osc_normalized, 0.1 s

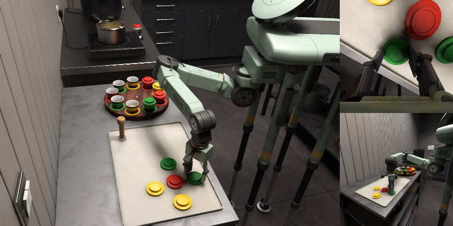R 459 337 836, 0 0 -100, 77 -64 0, 57. Base. Camera 626 1120 1657, -6 -82 -57, -100 4 5

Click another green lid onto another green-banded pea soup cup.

[-0.001, -0.001, -0.002, 0.000, 0.000, 0.000, 0.05, 0.000, 0.000, 0.000]
